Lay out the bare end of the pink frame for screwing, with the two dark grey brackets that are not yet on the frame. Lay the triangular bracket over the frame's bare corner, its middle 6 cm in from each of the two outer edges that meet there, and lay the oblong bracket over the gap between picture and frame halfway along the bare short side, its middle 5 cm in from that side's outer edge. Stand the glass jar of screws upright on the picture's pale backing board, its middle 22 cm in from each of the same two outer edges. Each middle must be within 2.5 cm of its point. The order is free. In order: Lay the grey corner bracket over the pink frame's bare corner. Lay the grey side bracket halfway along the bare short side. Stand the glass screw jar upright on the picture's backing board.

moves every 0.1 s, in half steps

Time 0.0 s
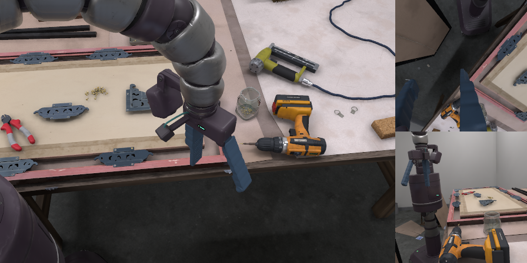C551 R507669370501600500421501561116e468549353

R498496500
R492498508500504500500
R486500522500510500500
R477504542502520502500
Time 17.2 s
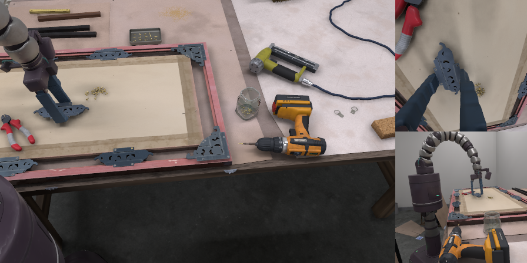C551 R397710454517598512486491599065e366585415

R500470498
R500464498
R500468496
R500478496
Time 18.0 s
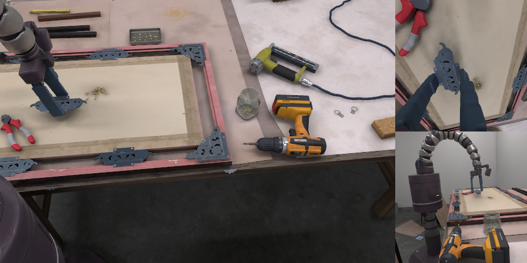C551 R397703454517598511486491599065e365580412

R514494500500494500500
R530490504500488500500
R556490509500478500500
R576488511500468500500e578484521
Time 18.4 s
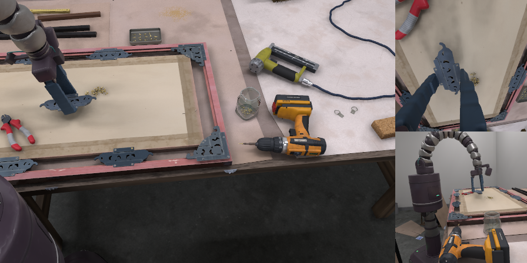C551 R406702456516598513474491596065e372578415

R584490513500464500500
R590492513502462500500
R590494515502462500500
R592494515502462500500
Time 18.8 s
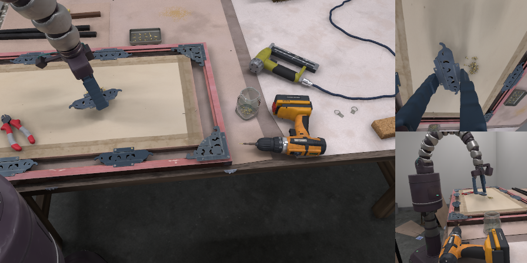C551 R426701460511598517447491585065e395575419

R590494515502462500500
R592494515502462500500
R592494515502462500500
R592496517502460500500
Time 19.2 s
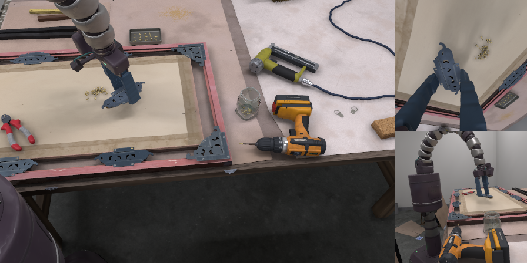C551 R446701463506598519425492566065e419575419

R592498517504460500500
R592496519504462500500
R592500515502462500500
R592500517504462500500
